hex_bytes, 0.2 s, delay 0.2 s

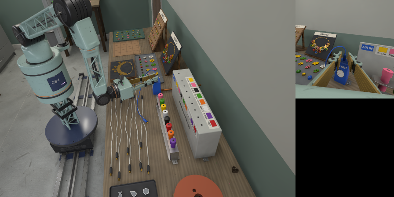R -13 721 1004, 88 2 47, 47 0 -88, 26. Camera 844, -4 66 75, 100 7 0

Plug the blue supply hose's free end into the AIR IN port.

84C7FD7177FF800800D9A
